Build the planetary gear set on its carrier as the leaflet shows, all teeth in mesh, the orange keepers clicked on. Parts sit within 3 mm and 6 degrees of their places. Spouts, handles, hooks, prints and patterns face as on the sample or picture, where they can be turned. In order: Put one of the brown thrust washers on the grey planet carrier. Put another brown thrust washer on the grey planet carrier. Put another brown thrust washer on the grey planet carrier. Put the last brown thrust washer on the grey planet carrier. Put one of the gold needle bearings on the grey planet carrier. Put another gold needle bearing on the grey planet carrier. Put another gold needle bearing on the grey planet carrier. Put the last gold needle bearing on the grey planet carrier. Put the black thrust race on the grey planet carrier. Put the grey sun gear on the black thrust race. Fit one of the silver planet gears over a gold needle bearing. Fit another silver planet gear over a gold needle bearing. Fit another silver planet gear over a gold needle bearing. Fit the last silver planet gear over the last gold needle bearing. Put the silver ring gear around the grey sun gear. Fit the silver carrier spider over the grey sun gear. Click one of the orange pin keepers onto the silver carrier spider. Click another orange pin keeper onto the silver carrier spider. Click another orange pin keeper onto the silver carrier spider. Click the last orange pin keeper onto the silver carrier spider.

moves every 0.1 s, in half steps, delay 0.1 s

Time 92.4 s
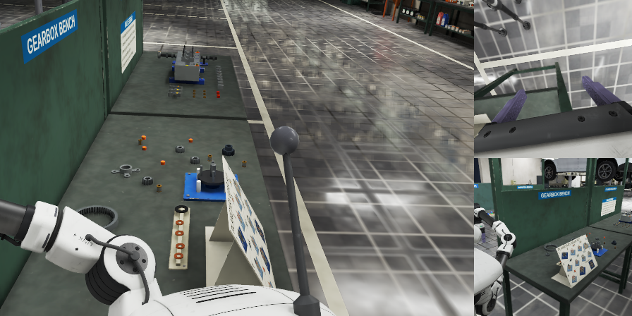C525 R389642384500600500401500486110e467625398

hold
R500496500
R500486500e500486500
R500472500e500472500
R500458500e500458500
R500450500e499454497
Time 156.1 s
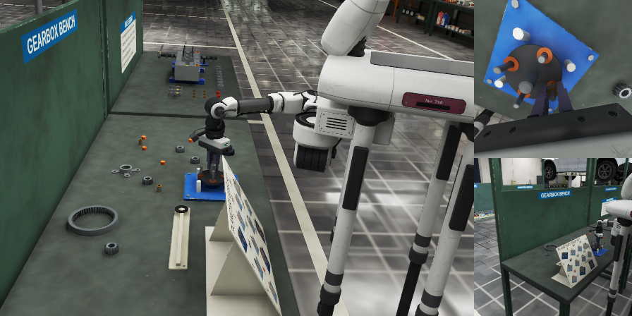C525 R498690628501600499426501567017e584629654

hold
R500500500500498500510
R500500500500498500506
R500500500500500500500
hold
R500490500
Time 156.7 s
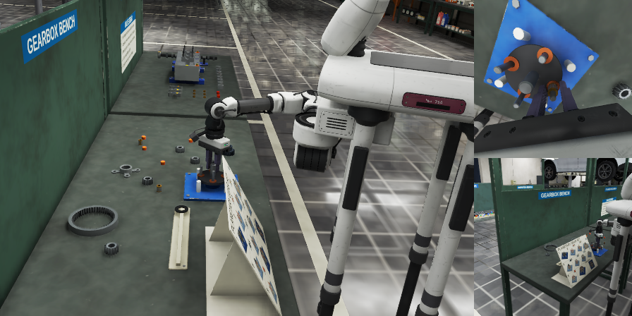C525 R498690628501600500425501567026e584629654

R500470500
R500448510
R499430526
R498436554
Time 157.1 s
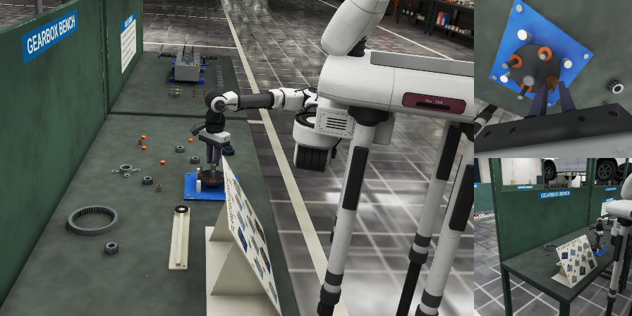C525 R498683629501600500425501567023e585627653

R495460584
R494486606500500500509
R492498613
R492502613
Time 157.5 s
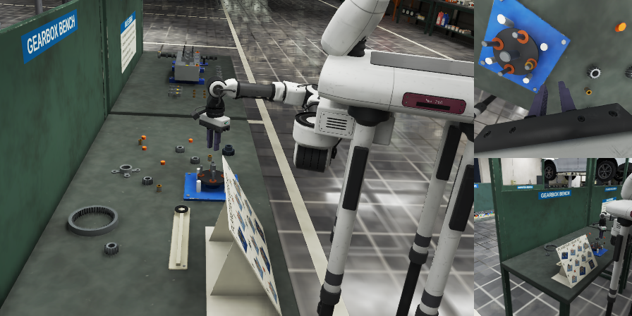C525 R497675646501600499425501567023e586624653

R492506613
R492516613
R492530610
R493544592
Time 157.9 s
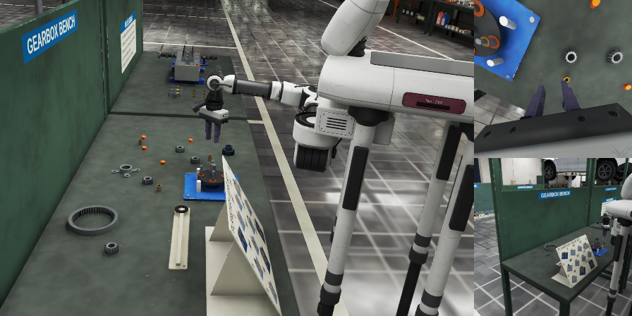C525 R495677669500600499425501567032e584626653

R495558564
R496556535
R498544514
R500526503
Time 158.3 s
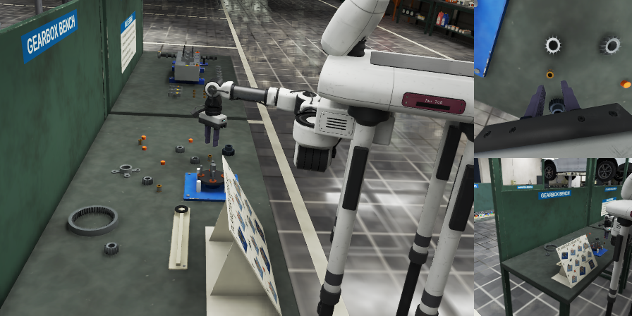C525 R494687680500600499425501566032e581631654

R500516500
R500508500
hold
hold
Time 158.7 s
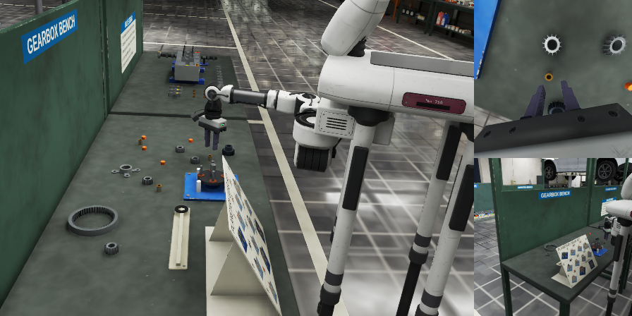C525 R494690680500600499425501567032e581633655

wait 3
R497512490
R496524481
R499546481
R500556490e501536502
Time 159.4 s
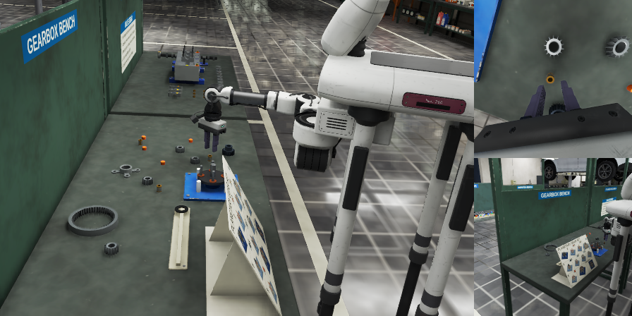C525 R494692678500600500425500567032e581634655

R499552496
R499534498
R500520500
R500512500
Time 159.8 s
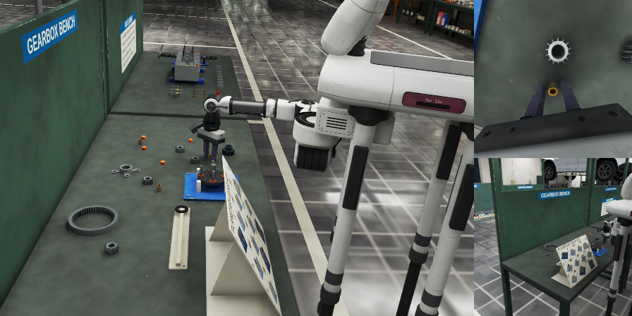C525 R494702677500600499425500567032e581640655

hold
hold
R500506500500500500480
hold
hold
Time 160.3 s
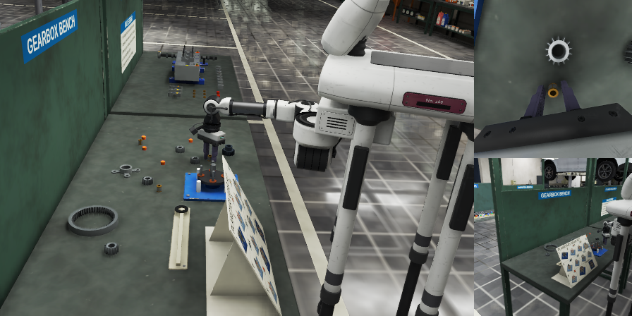C525 R494702677500600499425501567032e581640655

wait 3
R500506500500500500495
hold
hold
R500488500
R499466498
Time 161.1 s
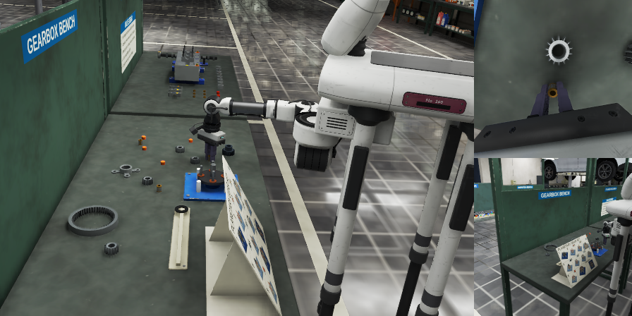C525 R494702677500600499425501567016e581640655

R498430494
R499406486
R497400465
R494412442
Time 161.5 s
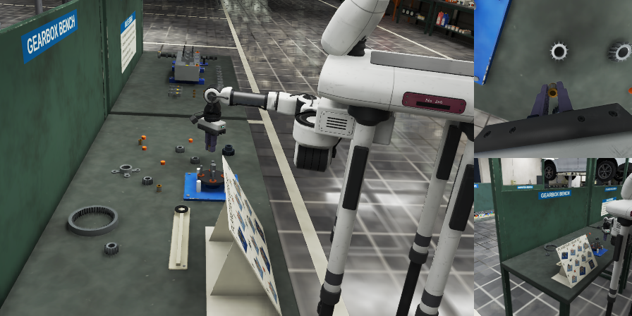C525 R494688675500600500425500567016e581634655

R491434417
R490454403
R489472394
R489484391
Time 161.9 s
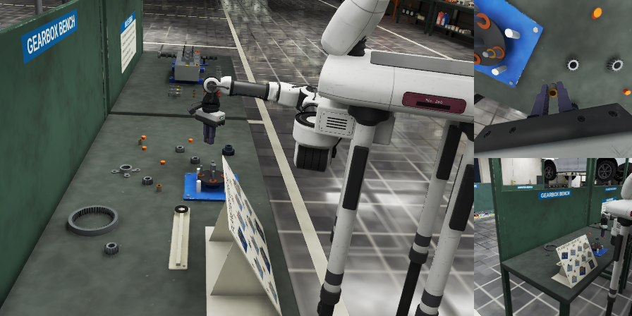C525 R492676658500600500425500567016e582626654

R488494390
R490498388
R490500388
R489502391
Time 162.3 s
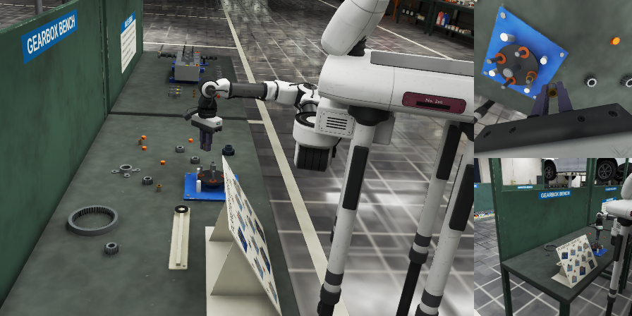C525 R490675636501600500425500567016e579623654

R490504403
R492508422
R496512454
R498518477
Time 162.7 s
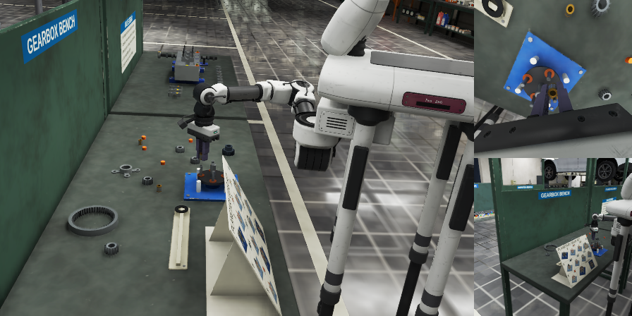C525 R488676618501600500425501567016e572621653

R499516496
R499510498
R500504500
R500502500
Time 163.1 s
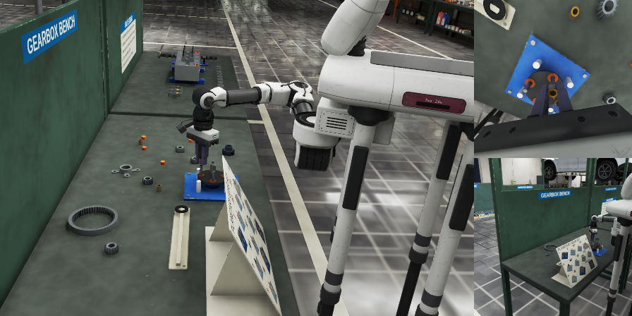C525 R488678617501600500425501567016e570622654

hold
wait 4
R501506502
R501512502
R503520500
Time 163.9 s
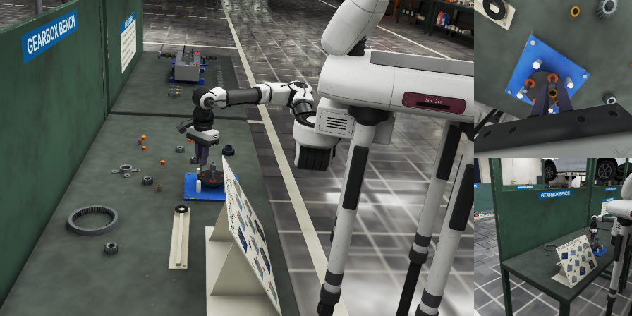C525 R488679617501600500425501567016e571622654

R502526499
R500538500
R500546500
R500538500
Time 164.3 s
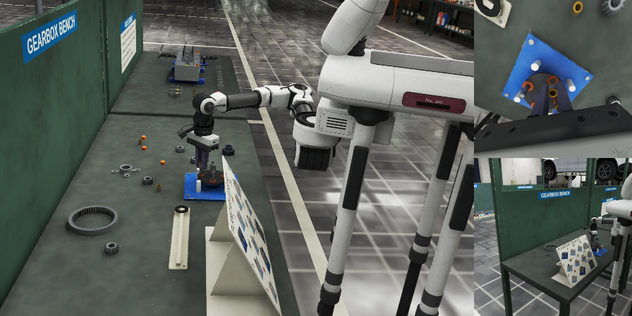C525 R488684617501600500425501567016e571625654

R500522500
R500508500
hold
hold
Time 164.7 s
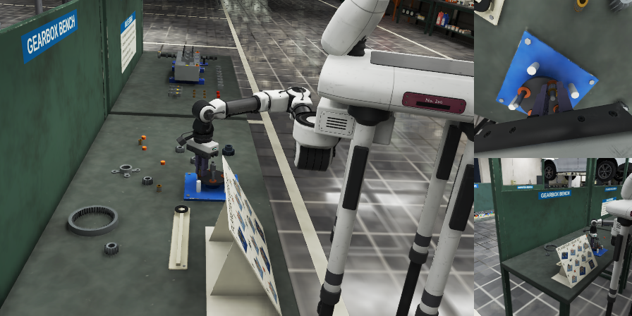C525 R488690617501600500425501567016e570627654

hold
R500500500500500500510
R500500500500500500506
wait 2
R500490500
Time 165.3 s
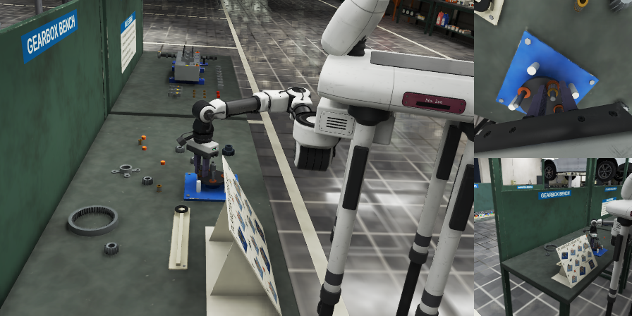C525 R488690617501600500425501567026e570627654

R500472500
R493450498
R480430497
R454436489
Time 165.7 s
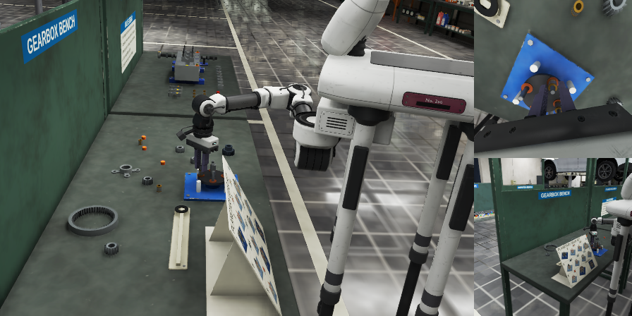C525 R488683617501600500425501567022e570625654

R424458481
R402486475499500498509
R394500474
R397514474
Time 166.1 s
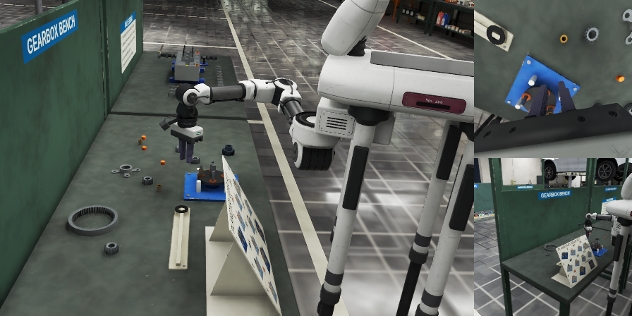C525 R472675613502600499425502567022e556620652

R402530475
R421548481
R449560488e453538487
R476556495
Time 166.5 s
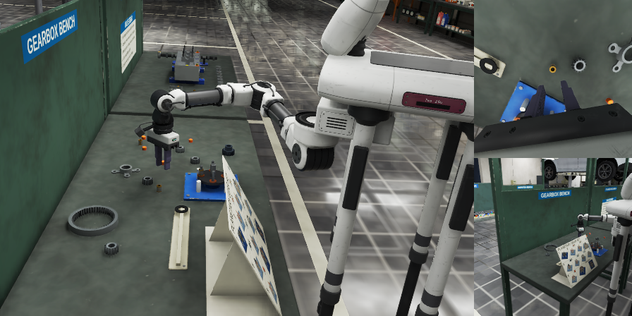C525 R454682609502600499425502567031e537623646

R492542499
R498524501
R501514502
R500508500
